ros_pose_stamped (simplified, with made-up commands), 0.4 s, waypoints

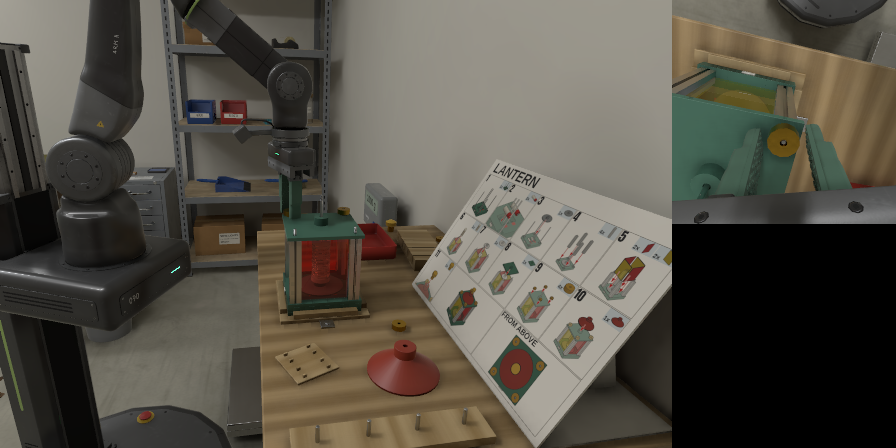R 422 75 168, 0 0 -100, -67 74 0, 34. Base. Camera 688 -660 406, -22 92 -32, 97 24 3
pose: {position: {x: 0.4223, y: 0.0752, z: 0.1677}, orientation: {x: -0.361, y: 0.932, z: 0.001, w: 0.000}}
gripper: {position: 0.0338}
base: {forward: 0.0000, left: 0.0000, turn_left: 0.000}

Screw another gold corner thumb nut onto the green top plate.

pose: {position: {x: 0.4283, y: 0.0834, z: 0.1927}, orientation: {x: -0.392, y: 0.920, z: -0.002, w: -0.001}}
gripper: {position: 0.0378}
base: {forward: -0.0001, left: 0.0000, turn_left: 0.000}
